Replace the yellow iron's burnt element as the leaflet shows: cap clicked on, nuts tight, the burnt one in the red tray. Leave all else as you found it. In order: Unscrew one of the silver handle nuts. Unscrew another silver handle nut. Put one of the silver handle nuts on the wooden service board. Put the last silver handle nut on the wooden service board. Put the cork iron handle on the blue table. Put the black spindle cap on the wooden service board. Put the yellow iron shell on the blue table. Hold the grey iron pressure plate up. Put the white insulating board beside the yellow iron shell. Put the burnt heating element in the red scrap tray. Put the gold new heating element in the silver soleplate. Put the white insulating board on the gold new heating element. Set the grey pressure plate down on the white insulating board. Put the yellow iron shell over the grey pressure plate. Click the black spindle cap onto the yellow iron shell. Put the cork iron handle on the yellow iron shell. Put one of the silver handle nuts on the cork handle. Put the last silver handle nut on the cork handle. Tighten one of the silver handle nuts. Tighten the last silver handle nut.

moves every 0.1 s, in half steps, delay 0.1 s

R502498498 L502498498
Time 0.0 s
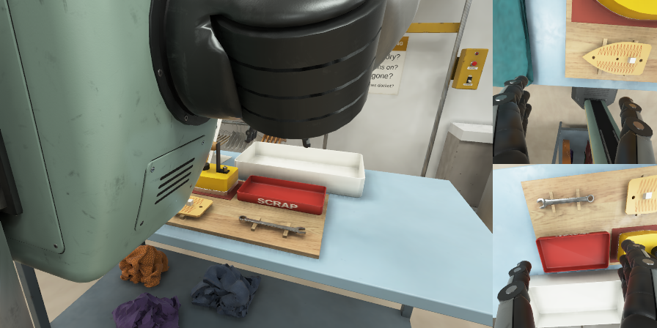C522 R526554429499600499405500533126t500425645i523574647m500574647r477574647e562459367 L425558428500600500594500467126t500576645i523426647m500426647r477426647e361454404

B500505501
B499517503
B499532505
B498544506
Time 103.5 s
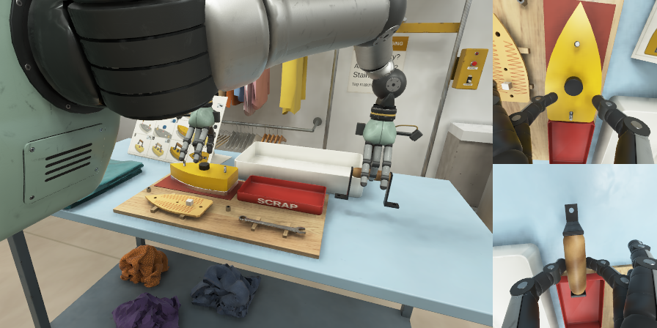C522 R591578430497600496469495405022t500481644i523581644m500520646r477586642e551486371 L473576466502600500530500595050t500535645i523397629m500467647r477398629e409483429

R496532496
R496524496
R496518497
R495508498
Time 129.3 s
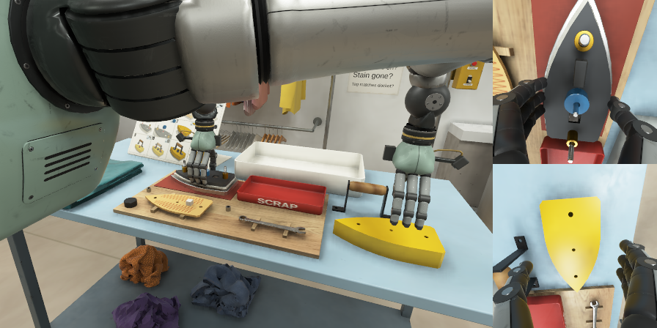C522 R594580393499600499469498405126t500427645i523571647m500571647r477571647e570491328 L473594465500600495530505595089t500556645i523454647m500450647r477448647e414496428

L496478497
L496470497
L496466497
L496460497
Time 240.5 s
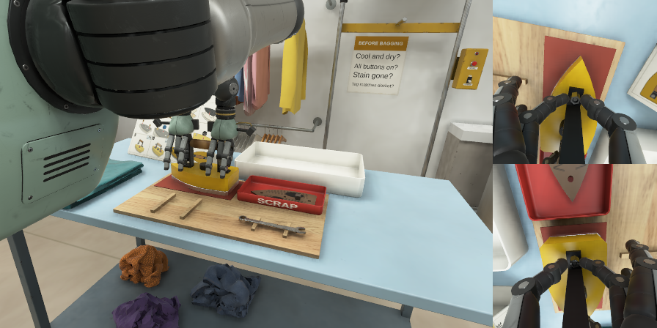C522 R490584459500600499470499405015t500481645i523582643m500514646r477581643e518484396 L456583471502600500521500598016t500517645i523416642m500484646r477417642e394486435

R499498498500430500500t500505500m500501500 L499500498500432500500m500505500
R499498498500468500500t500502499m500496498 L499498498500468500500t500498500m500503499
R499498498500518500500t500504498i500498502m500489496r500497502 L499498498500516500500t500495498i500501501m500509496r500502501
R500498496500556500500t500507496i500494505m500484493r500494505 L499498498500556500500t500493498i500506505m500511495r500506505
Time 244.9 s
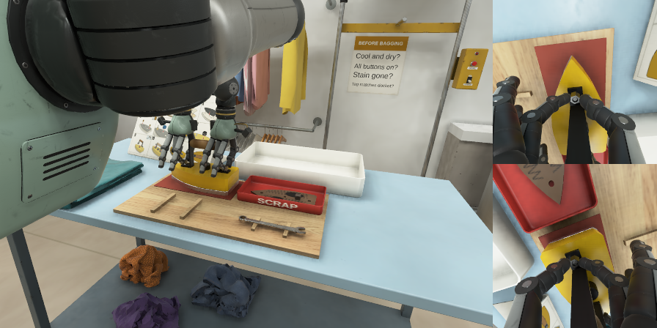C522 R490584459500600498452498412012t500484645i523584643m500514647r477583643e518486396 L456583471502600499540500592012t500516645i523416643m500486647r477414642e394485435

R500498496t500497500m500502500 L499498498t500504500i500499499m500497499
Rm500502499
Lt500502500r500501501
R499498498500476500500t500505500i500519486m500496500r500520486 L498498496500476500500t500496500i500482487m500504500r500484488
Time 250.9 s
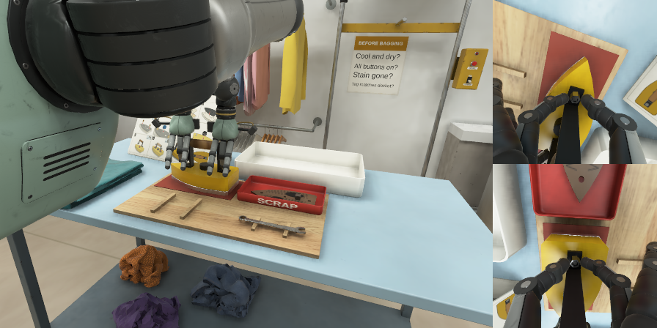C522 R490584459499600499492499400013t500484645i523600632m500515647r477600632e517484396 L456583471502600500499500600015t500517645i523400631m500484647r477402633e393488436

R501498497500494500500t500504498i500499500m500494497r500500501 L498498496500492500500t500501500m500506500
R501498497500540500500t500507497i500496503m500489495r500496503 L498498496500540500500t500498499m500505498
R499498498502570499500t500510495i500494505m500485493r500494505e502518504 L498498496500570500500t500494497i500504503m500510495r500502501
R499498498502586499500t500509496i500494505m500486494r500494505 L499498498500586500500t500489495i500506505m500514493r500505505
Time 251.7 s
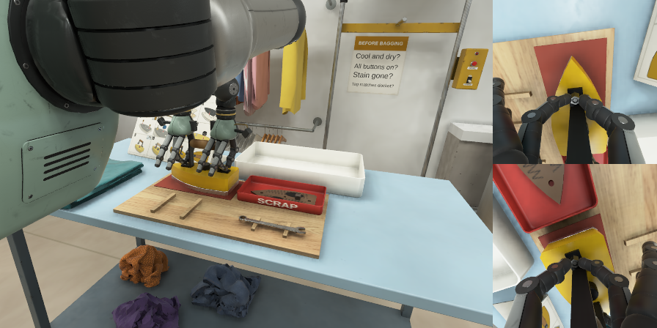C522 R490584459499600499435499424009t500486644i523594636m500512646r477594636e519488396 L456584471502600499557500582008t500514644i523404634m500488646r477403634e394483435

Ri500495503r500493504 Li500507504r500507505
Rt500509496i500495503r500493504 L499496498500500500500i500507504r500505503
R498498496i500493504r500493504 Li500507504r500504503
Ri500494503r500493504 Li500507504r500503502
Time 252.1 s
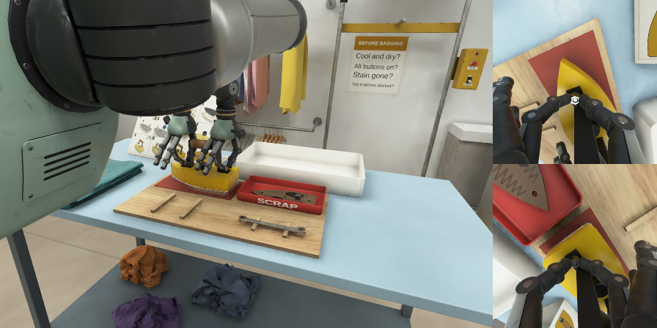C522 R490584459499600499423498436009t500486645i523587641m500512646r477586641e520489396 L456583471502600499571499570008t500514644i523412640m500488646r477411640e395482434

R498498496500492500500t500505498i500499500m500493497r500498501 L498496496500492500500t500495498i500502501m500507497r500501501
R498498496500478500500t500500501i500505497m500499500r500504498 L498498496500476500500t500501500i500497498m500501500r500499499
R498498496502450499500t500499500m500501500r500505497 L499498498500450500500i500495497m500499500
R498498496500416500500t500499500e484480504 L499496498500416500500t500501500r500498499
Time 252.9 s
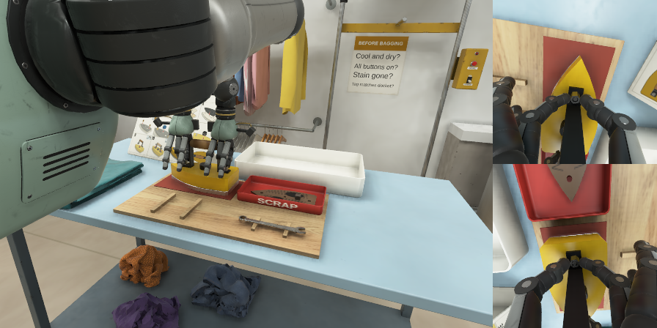C522 R489584459500600499467499406013t500484645i523587641m500514646r477586641e518485396 L456583471502600500524500597013t500516645i523412640m500486647r477413641e393486435

Rm500501500 Lt500501500r500497498
R499498498500476500500t500504500i500515489m500497501r500517488 L498500496500476500500t500497500i500485489m500504500r500484488
R499498498500430500500m500497501 L498500496500432500500m500504501
R496498497501420502500i500513490m500496501 L499498498498420501500
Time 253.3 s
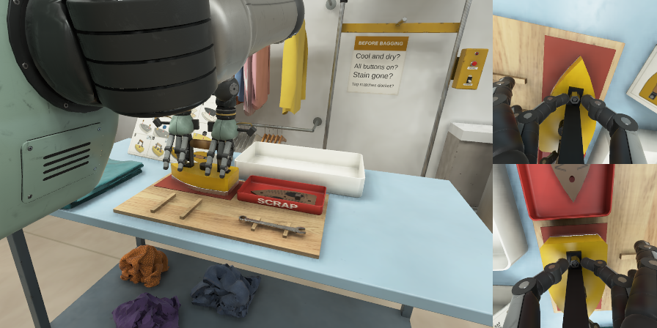C522 R490584459500600499475499403016t500482644i523590639m500516646r477588640e518485396 L456583471502600500516500599016t500518644i523410638m500484646r477410640e393487436

R498498496500448500500t500499500m500499500 L499498498499446498500t500499500m500501499
R501498497500494500500t500503499i500501500m500494498r500500499 L501498497500492500500t500497499i500500501m500507497r500499499
R499498498500538500500t500507497i500494505m500489495r500496503 L498498496500540500500t500494497i500505504m500512494r500504503
R501498497502570499500t500509496i500494505m500486493r500494505 L499498498502572499500t500492496i500506505m500514494r500506505
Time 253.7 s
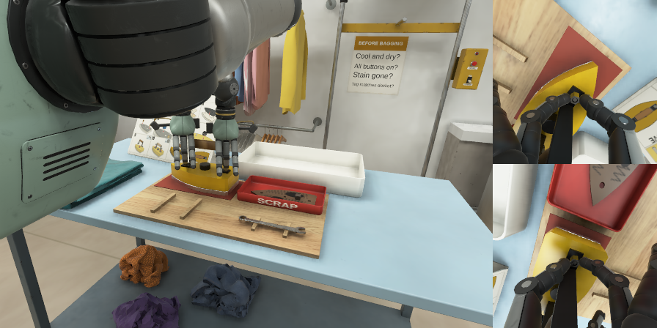C522 R489584459500600499514499401012t500484645i523602630m500514647r477602630e517482396 L456583471502600500477501597012t500516645i523398629m500486647r477398630e393490436

R501498497502586499500i500491507m500487494r500494505 L499498498502584499500i500506505m500512495r500506505e510478493
R499498498500596500500t500509497i500495504m500487495r500494505e500522504 L499496498503596501500t500492497i500506505m500513495r500506505
R499496498500604500500i500497502r500494505 L498496496503604501500i500507505r500506505
R498496496500586500500i500499501m500487495r500493504e497510504 L498496496500584500500i500507505r500507505
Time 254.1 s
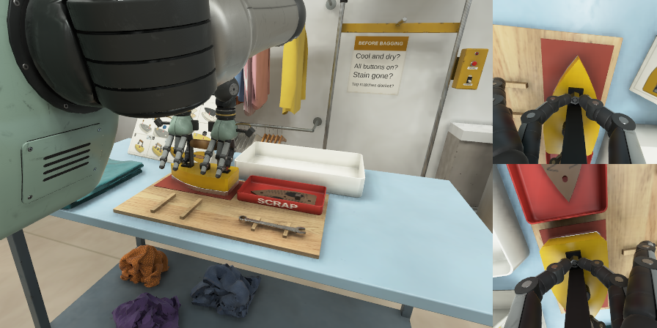C522 R490584459499600499453499412009t500486644i523591639m500512646r477595635e519486396 L456584471501600500539500592009t500514644i523404635m500488646r477404635e394485435

R498498496500542500500r500493504 L499496498500542500500i500507504r500506504
Ri500498501r500494504 Li500507504m500512495
Ri500499501r500493504 Lt500492497i500507504r500504502
Li500507504r500504502
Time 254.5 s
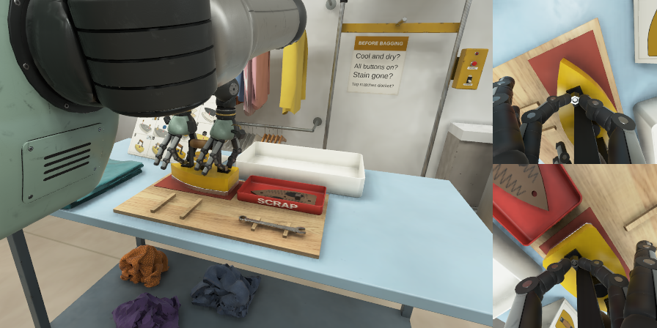C522 R489584459499600499423499437009t500486645i523589640m500512646r477588640e519487396 L456583471501600500572499570009t500514644i523413640m500488646r477411640e395482434

R499498498500492500500t500504498m500493497r500498501 L498498496500490500500t500496499i500502501m500507498r500501501
R498498496500476500500t500501500m500499500r500504497 L498498496500476500500t500501500i500496498m500501500r500498499
R498498496500450500500t500499500m500501500r500505497 L499498498500450500500i500495497m500499500
R499498498500416500500t500499500 L499498498500416500500t500501500
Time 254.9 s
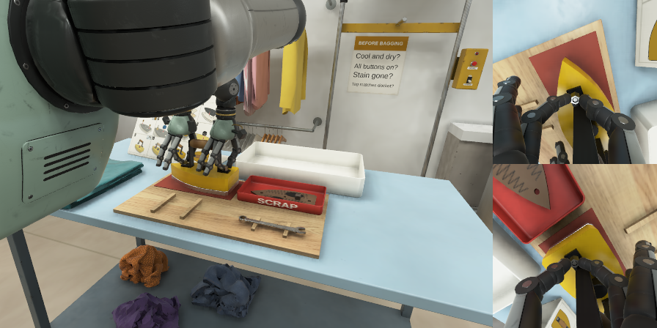C522 R489584459499600499428499431009t500485645i523589640m500512646r477584642e519487396 L456583471501600500565499576010t500515644i523417643m500488646r477413641e395483434

R499498498500420500500t500499500m500501500 L499498498499422498500t500501500m500499500r500499499
R499498498500458500500t500499500m500501500 L498500496499458498500t500501500
Rt500498500m500502500 Lt500502499m500499499
Rm500502499
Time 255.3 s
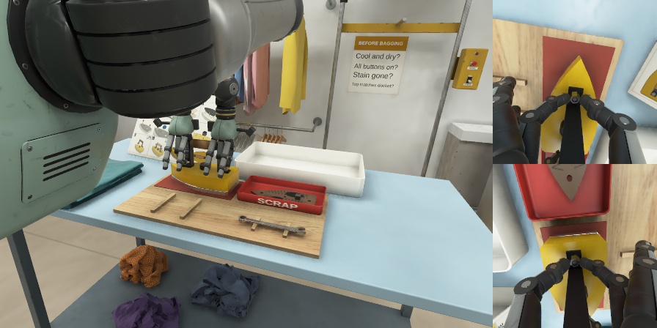C522 R489584459499600499468499405013t500484645i523589640m500514647r477588640e518484396 L456583471502600500523500597013t500516644i523413640m500485647r477412640e393486436

L499498498
R500498496500476500500t500504500i500514489m500496500r500515489 L499498498500476500500t500498501i500484489m500504501r500486489
R498498496500430500500t500505500m500497501 L499498498500432500500m500503501
R499496498500420500500t500505500 L499498498498420501500m500504500
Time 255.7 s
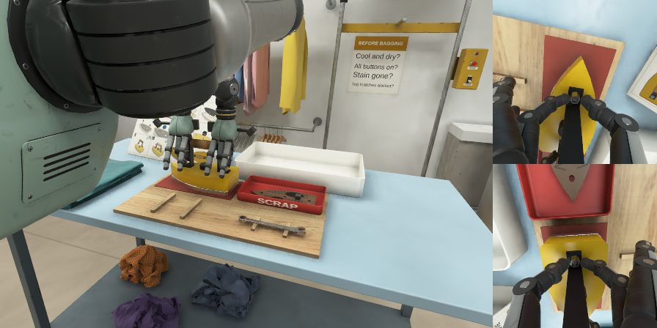C522 R490584459499600499470498405016t500482645i523589640m500516646r477588640e517484396 L456583471502600500521500598015t500518644i523413640m500485646r477412640e393487436

R499496498500446500500t500501500m500499500 L499498498498446501500m500500499
R501498497500494500500t500504498i500501499m500493497r500499500 L498498496500494500500t500498499i500498498m500507497r500499499
R499498498500540500500t500507496i500496503m500488494r500494505 L498498496502540499500t500495498i500501501m500512496r500503503e507486496
R498498496502570499500t500509496i500493506m500486494 L499498498502570499500i500506505r500506505
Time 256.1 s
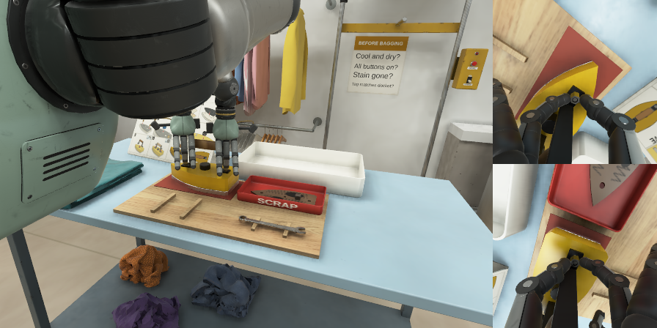C522 R490584459500600498511498401011t500485645i523602630m500514647r477602630e516481396 L456584471502600499480501598012t500516645i523399631m500487646r477398630e393490436

R498498496502586499500r500494505 L499496498503586501500t500494497i500508506m500511496r500506505
R499498498500594500500t500509497i500494505m500486495r500494505 L497496499503594501500t500493497i500508506m500512495r500506505
R499498498500604500500i500494505r500493505e502524504 L497498499502604499500i500506504m500513494r500507505
R498498496500586500500i500494505r500493504 L499498498500586500500t500493497i500507504r500507505
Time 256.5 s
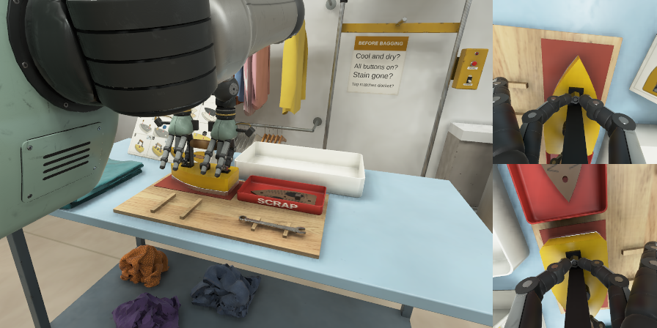C522 R489584459499600499453499412009t500486645i523596635m500512646r477595636e518486396 L456584471501600500539500592009t500515644i523407637m500488646r477404635e394485435

R498498496500542500500r500493504 L499496498500542500500i500506504r500507504
Ri500497502r500493504 Li500507504r500507504
Rr500493504 Li500506503r500507504
Rr500493504 Li500504502m500513494r500507504
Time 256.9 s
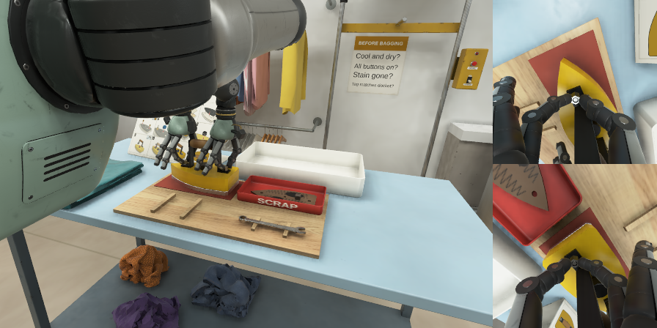C522 R489584459499600499423499436008t500486645i523589640m500512646r477587641e519488396 L456584471501600499571500570009t500515644i523414641m500489646r477412640e395482434

R499498498500492500500t500505498i500501499m500494497r500499501 L499498498500490500500t500496499i500499500m500507498r500502501
R499498498500478500500t500501500m500499500r500504498 L499498498500476500500t500499500i500496498m500501500r500496498
R499498498500450500500t500499500i500502499m500501500r500505497 L499498498500450500500t500501500m500499500r500495497
R498498496500416500500 L499498498500418500500t500501500
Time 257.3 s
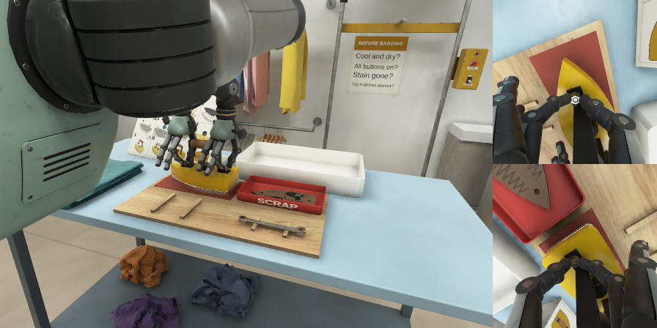C522 R490584459499600499428499431009t500485645i523586642m500513646r477583643e519487396 L456583471501600499565500576010t500515644i523415642m500488647r477416642e395483434

R500498496500420500500t500498500m500501500 L499498498500420500500t500502500m500499499
R499498498500458500500 L498498496500458500500t500502500
Rt500497499m500503499 Lt500502500m500500499
hold
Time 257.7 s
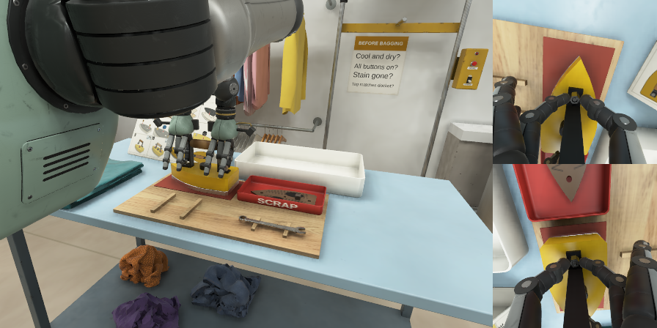C522 R489584459499600499468498405013t500483645i523587641m500514647r477586641e518484396 L456583471502600500523500597014t500517644i523414641m500485647r477413640e393487435

Rt500498500 L499500498t500500499
R500498496500476500500t500505500i500515488m500497500r500516488 L499500498500476500500t500497500i500484488m500503500r500485489
R500498496500430500500t500504500m500497501 L499498498500430500500m500501501
R499498498501420502500t500505500 L499498498500420500500t500497501m500499501e499518503
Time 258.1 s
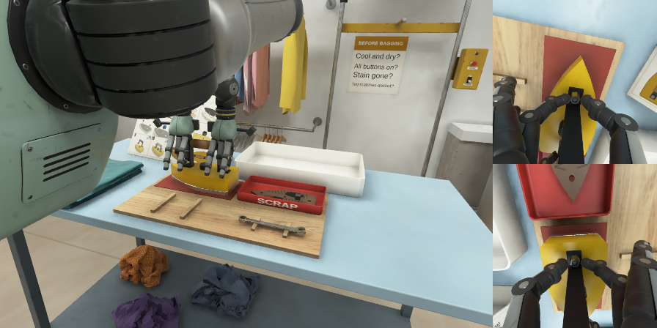C522 R490584459500600498475498403017t500482645i523589640m500516646r477589639e517484396 L456584471501600500517500599014t500517644i523411640m500486646r477410639e393487436

R499498498501448502500t500499500m500496501 L498498496499448498500t500501500m500503499
R499498498500494500500t500501500m500498500 L498498496500492500500t500498499i500500501m500509496r500501501
R498498496500538500500t500504498i500503497m500493497r500499501 L498498496500538500500t500494497i500506505m500513494r500505504
R499498498502570499500t500508497i500499501m500488495r500497503e502516504 L499498498500572500500t500492497i500506505m500513495r500506505
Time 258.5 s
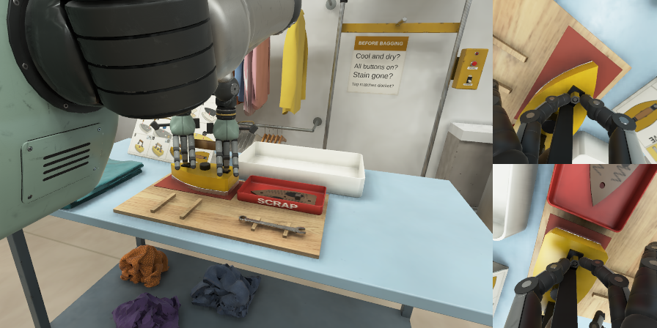C522 R490584459499600499511499401012t500484645i523599632m500514647r477602629e516481396 L456584471502600500479501598012t500516645i523398630m500487646r477398630e393490436

R501498497502586499500t500509496i500496504m500487494r500494505 L499498498500586500500t500492497i500509507r500506505
R499498498500596500500t500509496i500494505m500487494r500494505 L499496498502596499500i500505504m500512495r500506505
R499498498500606500500i500494505r500494505 L499498498502604499500i500503502r500507505
R499498498499586498500t500509497i500494504m500487495r500494505 L499498498503586501500m500513495r500507504
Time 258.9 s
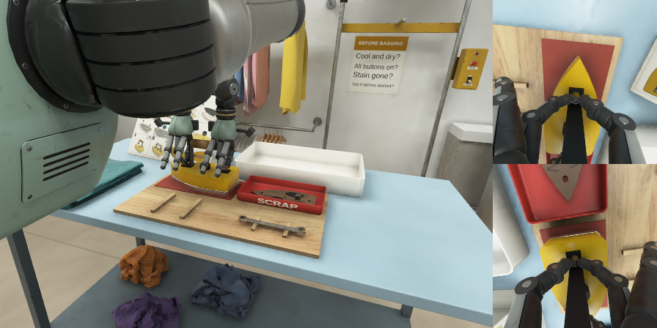C522 R489584459499600499453499412009t500486644i523595636m500512646r477597633e519485396 L456584471502600499539500592009t500515644i523410639m500488646r477405635e394486435

R498498496500540500500m500487494r500493504 L499496498502542499500i500501500r500507504
R498498496500512500500r500493504 Li500502501r500507504
Rr500493504 L499498498500500500500i500504502r500507504
Ri500503498r500493504 Li500505503r500507504
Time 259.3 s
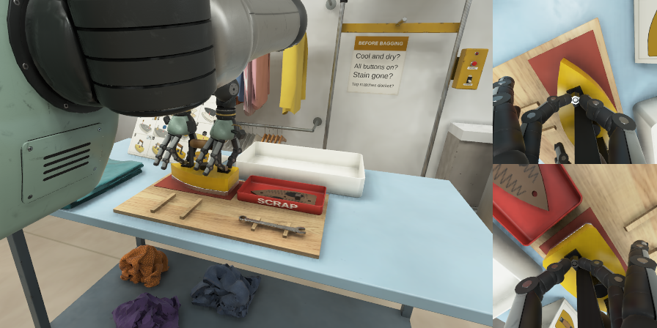C522 R490584459499600499423499436009t500486644i523586642m500512646r477591638e520489396 L456584471502600500571499570009t500515644i523411640m500489646r477412640e394483434

Li500505503r500507503
R498498496500490500500t500505499i500502499m500494498r500498501 L499498498500492500500t500496499i500501501m500507498r500501501e505500497
R499498498500476500500t500501500i500501500m500500501r500504498 L499498498500476500500t500501500i500497498m500501500r500496498
R499498498500450500500t500499500m500501500 L499498498500450500500m500499500
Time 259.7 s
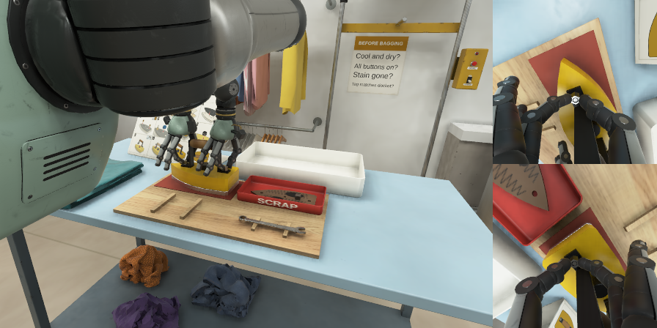C522 R489584459499600499424499435009t500485645i523585643m500512646r477583642e519488396 L456584471501600499570499572009t500515644i523416643m500488646r477420644e395483434

R499498498500418500500e484480504 L499498498500418500500t500501500
R499498498500420500500t500499499i500499500m500501499 L499498498500420500500t500501500m500499500
R499498498500456500500t500499500i500500501m500502500r500501499 L498500496500456500500t500502500m500500499
Rt500497500i500502499m500502500r500502498 Lm500500499
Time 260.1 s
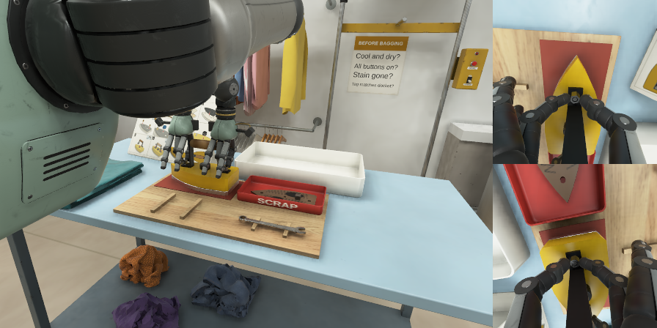C522 R490584459500600499464499407012t500484645i523585643m500514646r477588640e518485396 L456583471501600500528500596013t500516644i523413641m500486647r477416642e394486435

hold
Ri500501499 L499498498
R500498496500476500500t500504500i500517487m500496500r500514490 L499498498500476500500t500498501i500485489m500499501r500482487
R500498496501432502500t500505500m500495500 L499498498499432498500t500497501
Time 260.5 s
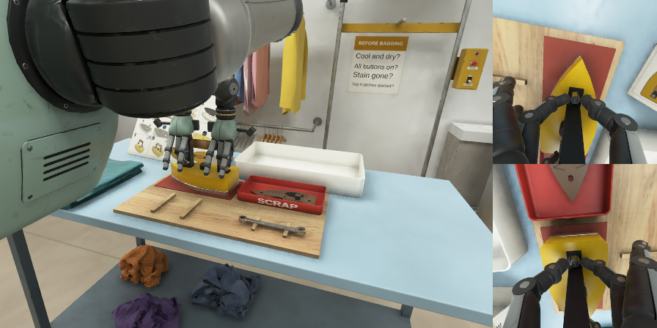C522 R490584459500600498469498405017t500482645i523586642m500516647r477589638e517484396 L456584471501600500523500597015t500518644i523413640m500485646r477416642e394486435

R499498498501420502500 L498498496499420498500t500496501i500487490m500499501
R499496498500448500500t500501500m500499500 L496498497500448500500t500495500
R498498496500492500500t500504498i500501499m500493497r500500501 L498498496500492500500t500498499m500503499
R499498498502538499500t500507497i500497503m500488495r500495504 L499498498500538500500t500496498i500502502m500509497r500502502
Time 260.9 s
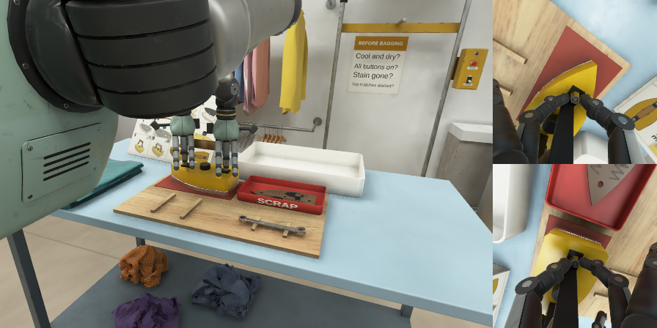C522 R490584459499600498513499401012t500484645i523602630m500514647r477602629e516481396 L456584471502600500478500598014t500516645i523398630m500484647r477399630e392490436

R499498498502570499500t500509496i500493506m500485493r500494505 L500498496500570500500t500493497i500506505m500513495r500504504
R499498498500588500500r500491507e502520504 L500498496501586502500t500492496m500513495r500506505e516478492
R499498498500598500500t500509497i500492506m500485494r500494504 L498498496503598501500t500491496i500506505m500512495r500506505
R499498498500604500500i500493505r500497502 L499496498502606499500i500506505r500506505
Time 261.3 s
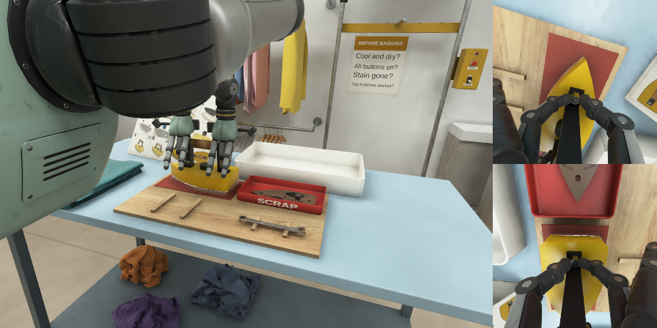C522 R490585459499600499470499405009t500486644i523597634m500512646r477593637e518484396 L456584471501600499521500598009t500515645i523402633m500488646r477401632e394487436

R498496496500586500500i500494504r500499500 L499496498500586500500t500490496i500506505m500512495r500507505
R498498496499544498500i500494504 L498496496500542500500i500507505r500507505
L498496496r500507504
Rt500509496i500495503 Lr500507504
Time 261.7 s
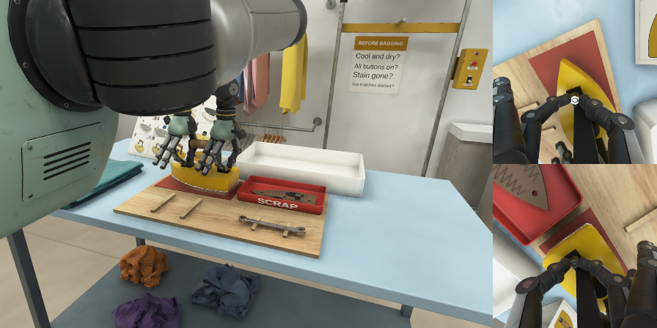C522 R490585459499600499423499436008t500486645i523590639m500512646r477585642e519488396 L456584471501600499571500570009t500514644i523408638m500488646r477409638e395483434

Li500502501r500507504
R501498497501492502500t500505498i500499500m500493497r500502499 L498498496500492500500t500495498i500501500m500506498r500501501
R499498498501476502500t500500501i500502499m500499500r500501500 L498498496500478500500t500501500i500499499m500501500r500496498
R498498496500448500500t500499500m500501500 L498496496500450500500i500498499m500499500
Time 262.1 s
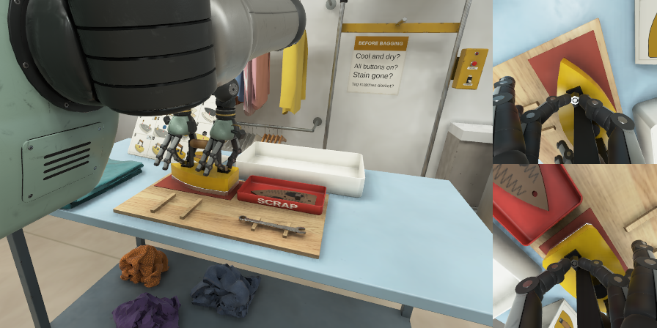C522 R490585459499600499424498435008t500486645i523585642m500512646r477584643e519488396 L456584471501600499569499572009t500514645i523412641m500488646r477416642e395483434

R498498496502416499500t500499500 L499498498500416500500t500501500i500499500
R499498498500422500500t500499500m500501500 L499500498500420500500i500499500m500499500
R499498498500458500500t500499500i500501499m500502500 L499498498500458500500t500501500m500499500
Rt500497499i500503498m500504499r500503498 Lt500502500m500498500
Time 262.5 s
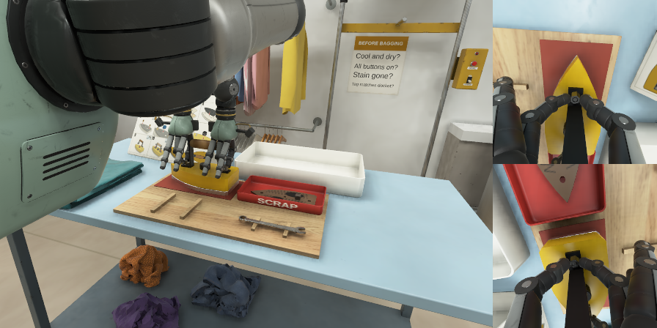C522 R490585459499600499463499407012t500483645i523588641m500514647r477585643e518485396 L456584471501600500528500596012t500516645i523410639m500486646r477411640e394487436

L497498499
Ri500503498m500502500r500504498
Rt500499500i500507495r500509494 Li500495497r500495496
R499498498500492500500t500501501i500512490r500515488 L498498496500492500500t500498500i500487489m500501500r500486489
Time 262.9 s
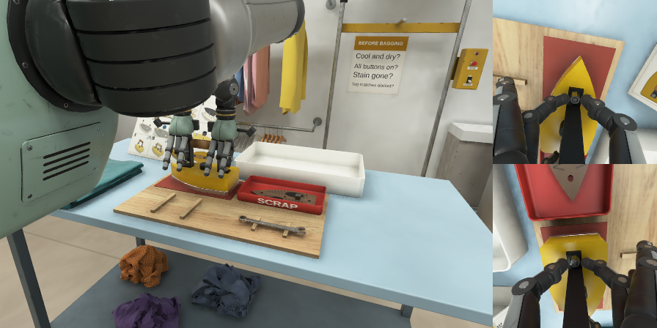C522 R490584459499600499468499405018t500481645i523590639m500517646r477588641e518485396 L456584471501600500523500597016t500518645i523411640m500484646r477411640e394487436

R499498498500454500500t500504500i500511491m500496500e486486503 L498498496500454500500t500495500m500504500r500487490
R498498496500420500500m500495500 L499498498500418500500i500490492e501516502
R498498496500430500500t500505500m500495500 L499498498499430498500t500500499m500504500
R501498497500468500500t500505500m500495500 L498500496500468500500t500498499i500499499m500503499
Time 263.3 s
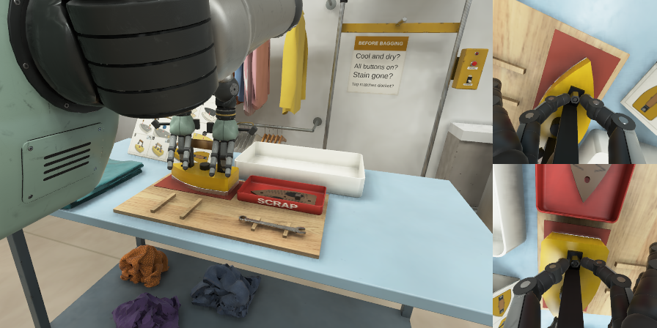C522 R489585459499600499499499400014t500483645i523601630m500515647r477599633e517482396 L456583471501600500491500600012t500516645i523399630m500486647r477398630e393489436

R501498497500518500500t500501500m500498499 L498500496500518500500t500495497i500503502m500508496r500502502
R501498497500558500500t500503498i500499501m500493497r500502498 L501498497500556500500t500491496i500506505m500513494r500506505
R499498498500580500500t500507496i500494505m500487494r500499501 L501498497500578500500t500490496i500506505r500508506
R501500497500590500500t500509496m500485494r500496504 L499498498502590499500t500491497i500506505r500507506
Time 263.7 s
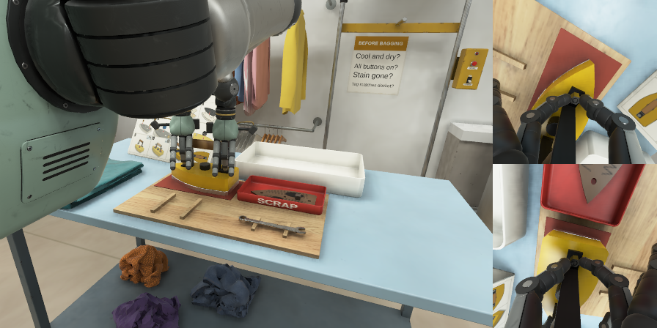C522 R489584459499600499494499400011t500485645i523602629m500513647r477599632e517482396 L456584471502600500497501600010t500515644i523400631m500488646r477399631e393488436

R501498497502600499500i500494505m500486494r500494505 L499496498502602499500i500506505r500506505
R498498496501600497500i500494505m500486494r500494505 L498496496503600501500i500507505r500507505
R498498496499566498500i500493505r500494505 L498498496503566501500i500507504
R498496496500522500500i500493505 L498498496500522500500i500507504
